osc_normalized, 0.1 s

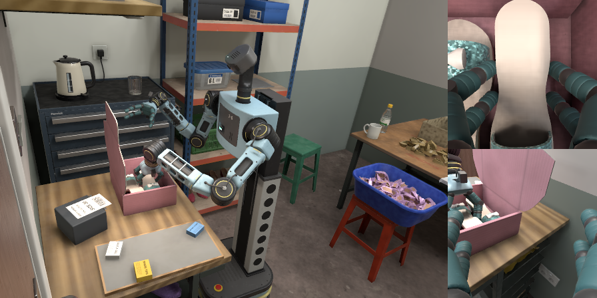R 455 -278 213, 66 74 -14, 75 -64 16, 112, tips 19 -66 131, 19 66 131, -19 66 131, -19 -66 131. L 484 -1 50, 1 -50 -86, -100 -3 1, 47, tips 18 32 131, 19 -32 132, -19 -34 131, -19 34 131. Base. Camera 768 1182 823, -43 -78 -45, -90 43 9

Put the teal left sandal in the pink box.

[0.000, 0.000, 0.000, 0.000, 0.000, 0.000, -1.00, 0.000, 0.000, 0.000, 0.000, 0.000, 0.000, 0.000, 0.000, 0.000, 0.000, 0.000, 0.000, 0.020, 0.074, 0.090, 0.000, 0.000, 0.000, -0.08, 0.000, 0.039, 0.000, 0.000, -0.042, 0.000, 0.000, -0.036, 0.000, 0.000, 0.033, 0.000, 0.000, 0.000, 0.000]
